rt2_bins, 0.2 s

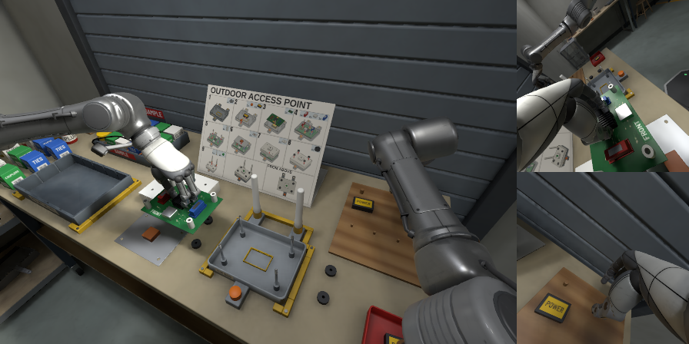R 855 -431 91, 1 0 -100, 99 -13 1, 28, tips 14 20 134, 17 82 136, 7 47 80, -11 44 71. L 606 74 134, 0 0 -100, 15 99 0, 25, tips 15 -29 134, 26 -70 135, 7 -70 135, -11 -47 60. Base. Camera 262 -271 573, 71 28 -64, 32 -95 -6

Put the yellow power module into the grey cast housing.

0 113 155 128 128 128 132 186 128 128 128 128 128 128 128 128 128 128 128 128 128 128 128 128 128 128 230 128 128 128 128 128 128 128 128 128 128 128 128 128 128 128
